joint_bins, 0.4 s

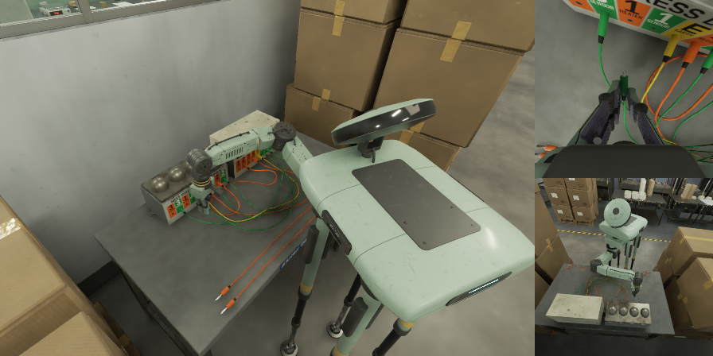R joints -7 110 -84 101 109 -91 65, 479 434 87, 4 3 -100, 70 -72 0, 11. Torso joints 581. Base. Camera -331 499 952, 69 -28 -67, -36 -93 3

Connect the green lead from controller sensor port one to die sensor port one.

126 124 113 105 120 133 146 0 128 128 128 128
